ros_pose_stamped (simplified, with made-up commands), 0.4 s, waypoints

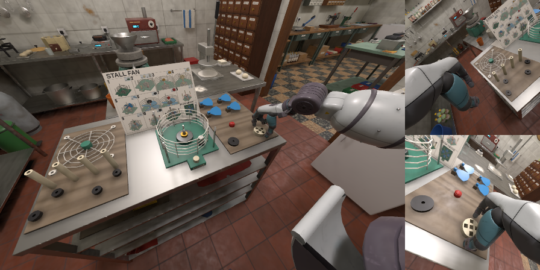R 492 -566 40, 0 0 -100, 99 -16 0, 46, tips 21 12 153, 22 104 155, 9 54 93. L 620 439 283, 1 -1 -100, -93 38 -1, 18, tips 21 -31 153, 23 -84 155, 9 -54 93. Base. Head -33 45. Camera 226 -45 496, 60 -39 -70, -54 -84 0
right_pose: {position: {x: 0.4915, y: -0.5664, z: 0.0395}, orientation: {x: -0.762, y: -0.647, z: -0.001, w: 0.001}}
right_gripper: {position: 0.0464}
right_thumb: {thumb_x: 0.0214, thumb_y: 0.0122, thumb_z: 0.1531}
right_index: {index_x: 0.0216, index_y: 0.1036, index_z: 0.1545}
right_middle: {middle_x: 0.0087, middle_y: 0.0543, middle_z: 0.0932}
left_pose: {position: {x: 0.6199, y: 0.4385, z: 0.2834}, orientation: {x: -0.558, y: 0.830, z: -0.006, w: 0.001}}
left_gripper: {position: 0.0176}
left_thumb: {thumb_x: 0.0215, thumb_y: -0.0313, thumb_z: 0.1530}
left_index: {index_x: 0.0231, index_y: -0.0844, index_z: 0.1551}
left_middle: {middle_x: 0.0086, middle_y: -0.0542, middle_z: 0.0930}
base: {forward: 0.0000, left: 0.0000, turn_left: 0.000}
head: {pan: -0.576, tilt: 0.780}

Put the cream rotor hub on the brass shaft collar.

right_pose: {position: {x: 0.4913, y: -0.5661, z: 0.0307}, orientation: {x: -0.762, y: -0.647, z: -0.001, w: 0.001}}
right_gripper: {position: 0.0401}
right_thumb: {thumb_x: 0.0214, thumb_y: 0.0184, thumb_z: 0.1531}
right_index: {index_x: 0.0216, index_y: 0.0984, index_z: 0.1545}
right_middle: {middle_x: 0.0082, middle_y: 0.0546, middle_z: 0.0925}
left_pose: {position: {x: 0.6198, y: 0.4387, z: 0.2835}, orientation: {x: -0.558, y: 0.830, z: -0.006, w: 0.001}}
left_gripper: {position: 0.0179}
left_thumb: {thumb_x: 0.0216, thumb_y: -0.0309, thumb_z: 0.1531}
left_index: {index_x: 0.0230, index_y: -0.0847, index_z: 0.1552}
left_middle: {middle_x: 0.0086, middle_y: -0.0542, middle_z: 0.0931}
base: {forward: 0.0000, left: 0.0001, turn_left: 0.000}
